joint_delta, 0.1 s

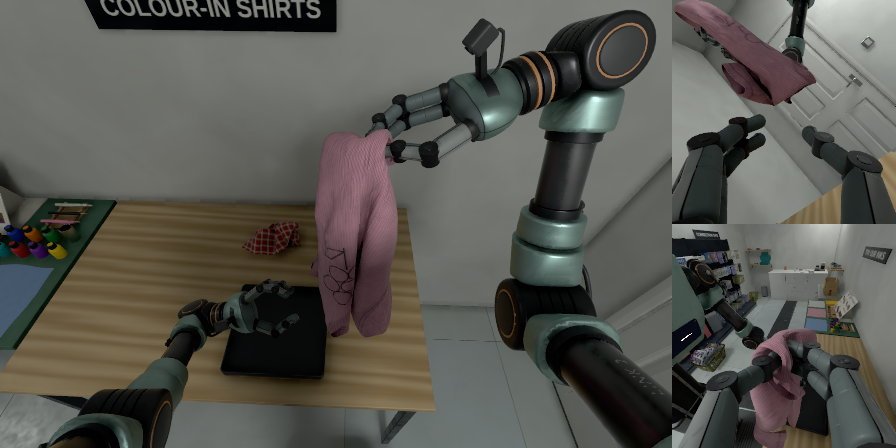R joints 46 7 109 98 -111 62, 441 -54 1486, -18 92 -35, 98 20 1, 0, tips 0 -8 143, 12 9 145, -12 9 145. L joints 19 8 37 112 -110 -78, 441 99 1090, -4 -93 37, -67 -25 -70, 40, tips 0 29 146, 12 -28 147, -12 -28 147. Torso joints 945. Base. Head 0 49. Camera 133 0 1703, 66 0 -75, 0 -100 0

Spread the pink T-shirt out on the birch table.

R509497497502499512500t500521488i500484493m500483492 L489489501519498400498t500500500i500500500m500500500 B500500500
